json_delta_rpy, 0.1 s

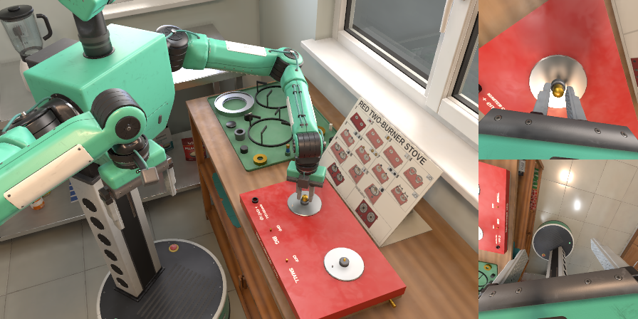R 422 -301 482, -1 0 -100, -30 -95 0, 110. L 561 206 101, 0 0 -100, 99 16 0, 26. Base. Camera 876 -677 1055, -40 65 -65, 87 49 -6

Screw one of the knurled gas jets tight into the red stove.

{"left": {"rotation": {"roll": 0.1, "pitch": 0.1, "yaw": 0.2}}}
